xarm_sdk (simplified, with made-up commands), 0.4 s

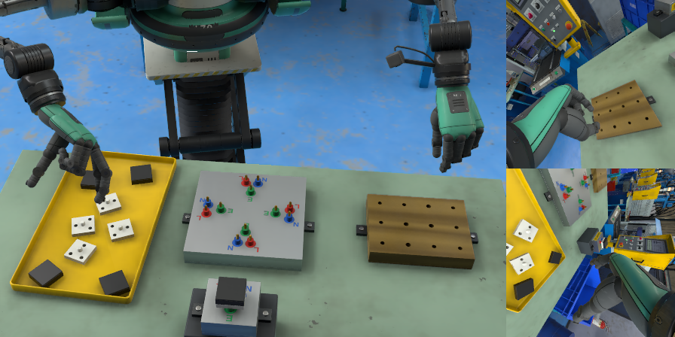R 605 -276 201, 65 -31 -69, 31 94 -13, 96, tips 15 -12 123, 24 105 124, 6 106 125, -10 40 66, -21 39 60. L 587 392 165, -1 1 -100, -100 2 1, 13, tips 15 -27 124, 15 -67 126, 7 -44 74, -10 -40 66, -21 -39 60. Base. Camera 1456 -86 997, -73 11 -68, 15 99 0
right.set_servo_cartesian([604.8, -275.8, 201.1, -169.4, 45.2, 169.3])
right.set_gripper_position(850)
right.move_thumb(15.1, -12.3, 123.0)
right.move_index(24.0, 105.4, 124.4)
right.move_middle(6.1, 106.3, 125.3)
right.move_ring(-10.1, 40.0, 66.0)
right.move_little(-21.0, 38.9, 60.0)
left.set_servo_cartesian([587.3, 391.7, 164.7, 179.4, 0.4, -91.2])
left.set_gripper_position(113)
left.move_thumb(14.8, -27.4, 124.4)
left.move_index(15.3, -66.6, 125.8)
left.move_middle(6.5, -43.7, 73.7)
left.move_ring(-9.6, -40.5, 66.5)
left.move_little(-21.0, -39.4, 59.9)
base.move(0.0, 0.0, 0.0)

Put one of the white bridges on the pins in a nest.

right.set_servo_cartesian([534.2, -253.0, 134.5, -169.2, 18.4, 180.7])
right.move_thumb(14.9, -12.0, 123.1)
right.move_index(23.6, 105.5, 124.3)
right.move_middle(5.5, 106.3, 125.3)
right.move_ring(-10.5, 40.8, 66.5)
right.move_little(-20.7, 39.0, 59.9)
left.set_servo_cartesian([587.1, 391.7, 164.8, 179.4, 0.4, -91.2])
left.set_gripper_position(114)
left.move_thumb(14.9, -27.5, 124.4)
left.move_index(15.1, -67.0, 125.8)
left.move_middle(6.5, -43.9, 73.1)
left.move_little(-20.8, -39.4, 60.0)
base.move(0.1, 0.0, 0.0)
